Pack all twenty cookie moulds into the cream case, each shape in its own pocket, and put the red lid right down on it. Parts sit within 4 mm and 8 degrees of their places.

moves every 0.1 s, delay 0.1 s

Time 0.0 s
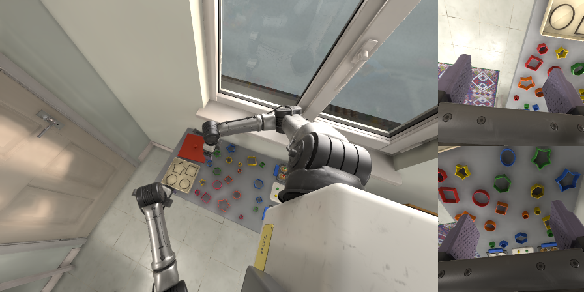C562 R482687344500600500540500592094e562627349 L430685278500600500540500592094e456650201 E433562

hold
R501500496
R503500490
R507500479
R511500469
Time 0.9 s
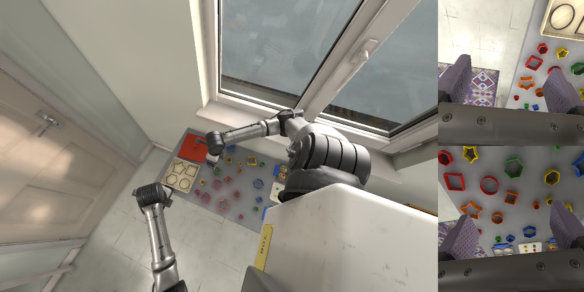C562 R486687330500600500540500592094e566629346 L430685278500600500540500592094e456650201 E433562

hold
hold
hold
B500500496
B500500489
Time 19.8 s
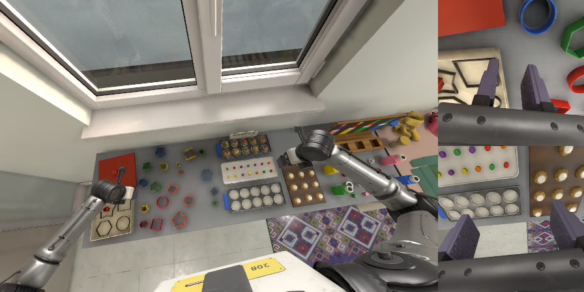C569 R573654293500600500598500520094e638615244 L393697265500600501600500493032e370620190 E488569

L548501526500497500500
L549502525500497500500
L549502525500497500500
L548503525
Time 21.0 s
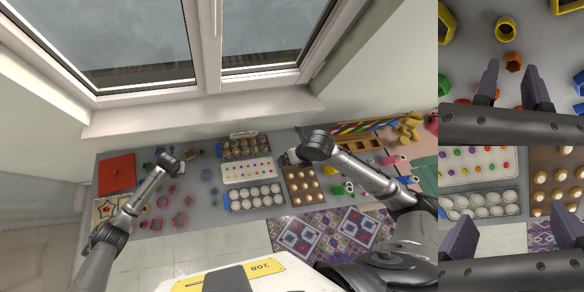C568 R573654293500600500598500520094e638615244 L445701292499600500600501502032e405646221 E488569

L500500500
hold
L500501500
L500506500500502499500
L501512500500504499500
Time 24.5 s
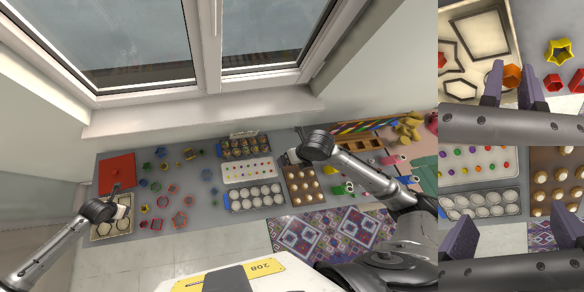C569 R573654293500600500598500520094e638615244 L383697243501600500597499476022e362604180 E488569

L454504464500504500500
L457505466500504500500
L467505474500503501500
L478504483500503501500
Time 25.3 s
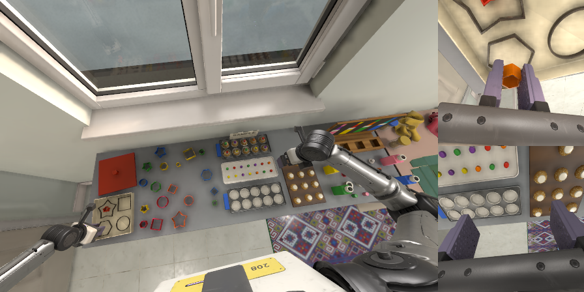C569 R573654293500600500598500520094e638615244 L359699224500600500595500467022e356586177 E488569

hold
L499502500500501500500
L499505500500502500500
L500509500500502499500
L501512500
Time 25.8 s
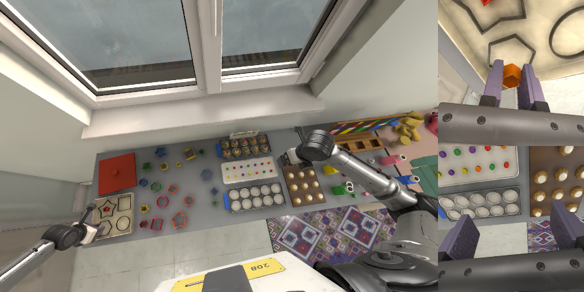C569 R573654293500600500598500520094e638615244 L358700224500600500594500466022e357587177 E488569

L500514500500501500500
L500513500
L500510500
L500507500500500500510
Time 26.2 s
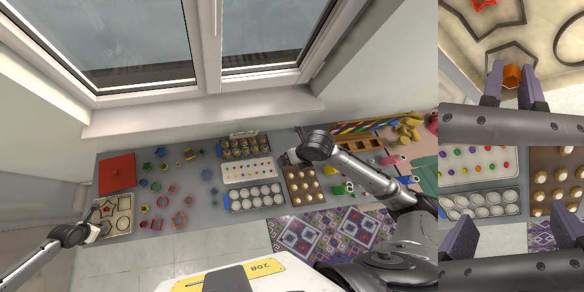C569 R573654293500600500598500520094e638615244 L358705224501600500594499465022e358593176 E488569

L499504500500500500506
hold
hold
hold
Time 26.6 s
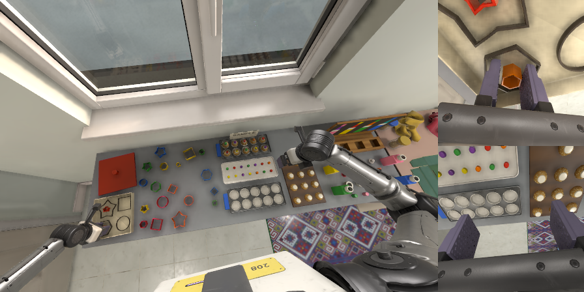C569 R573654293500600500598500520094e638615244 L358707224501600500594499465032e359595176 E488569

hold
hold
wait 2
L500490500
L503481500500499500504
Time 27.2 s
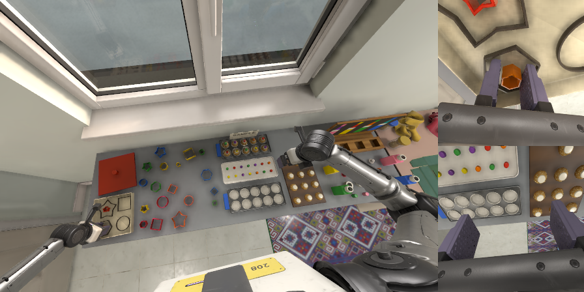C569 R573654293500600500598500520094e638615244 L358707224501600500594499465028e359595176 E488569

L512479503500498500500
L526484506500497500500
L542489509500496500500
L551493511500495500500
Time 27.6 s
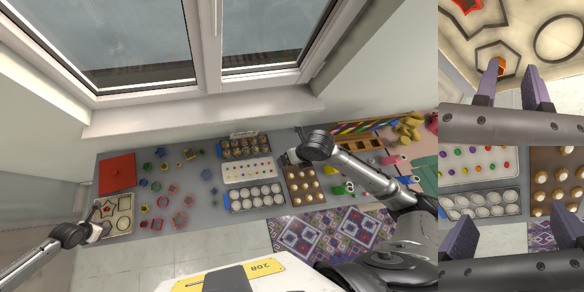C569 R573654293500600500598500520094e638615244 L366699226501600500595499468032e357588177 E488569

L554495511500494500500
L554496512500494500500
L554498512500494500500
L555499512500493500500
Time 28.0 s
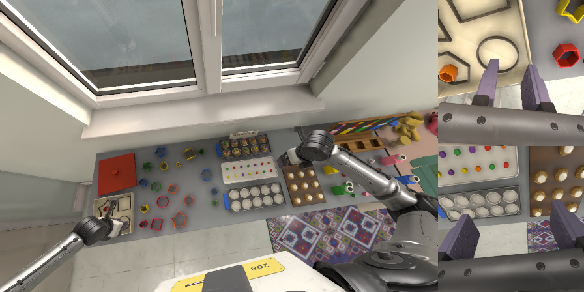C569 R573654293500600500598500520094e638615244 L388697231500600500597500476032e359595176 E488569

L555499511500493500500
L555499512500493500500
L554500512500493500500
L555501512500492500500
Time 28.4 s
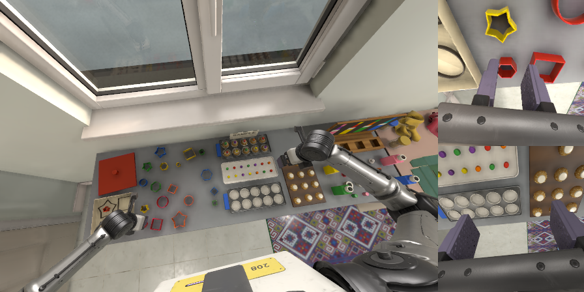C569 R573654293500600500598500520094e638615244 L410697235500600500599500486032e367612175 E488569

L555501511500492499500
L555501512500492499500
L554501512500492500500
L554502512500492500500
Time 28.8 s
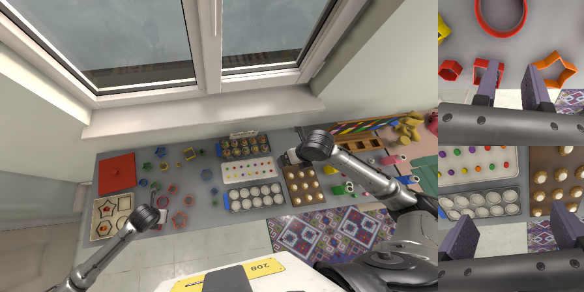C569 R573654293500600500598500520094e638615244 L433697240500600500600500497032e381631178 E488569

L555502511500493500500
L554502511500493500500
L554502511500493500500
L554503512500493500500
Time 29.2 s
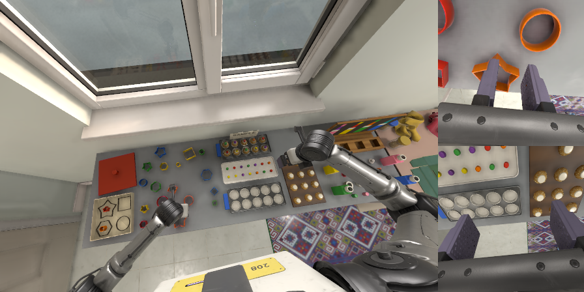C569 R573654293500600500598500520094e638615244 L456698245500600500600500508032e399646183 E488569

L554503512500493500500
L554503511500494500500
L553504511500494500500
L549505510500495500500e543511517
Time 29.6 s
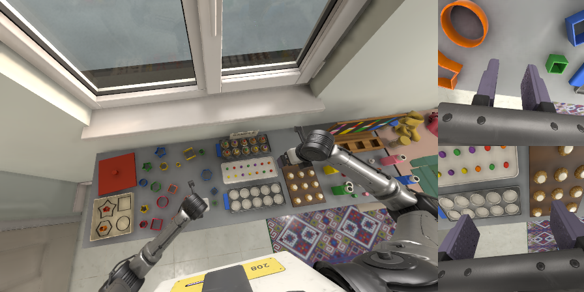C569 R573654293500600500598500520094e638615244 L478699250500600500598500517032e419656190 E488569

L538504508500496500500e532507513
L524502506501496500500e521503508
L511501502
L503501500
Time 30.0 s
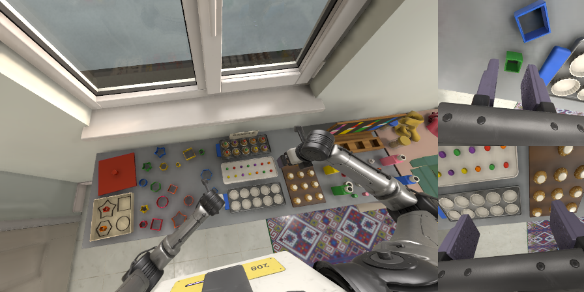C568 R573654293500600500598500520094e638615244 L492700253500600500597500524032e434659195 E488569

hold
hold
hold
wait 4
L499506500
